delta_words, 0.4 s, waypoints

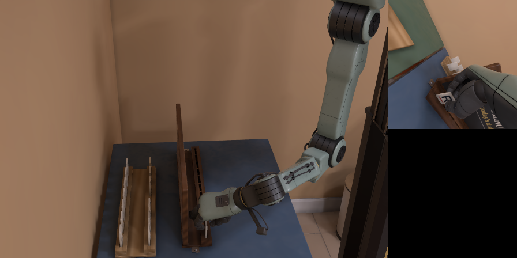R 42 989 1135, -17 85 49, -99 -14 -10, 16, tips 19 39 148, 31 74 149, 8 74 149, -14 50 70. Camera 1060, 0 50 86, 100 0 0

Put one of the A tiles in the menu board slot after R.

R right 15 up 40 near 15 tipaway 4 ccw 8 tipright 3 open 11t500494500i500504500m500505500r501498509
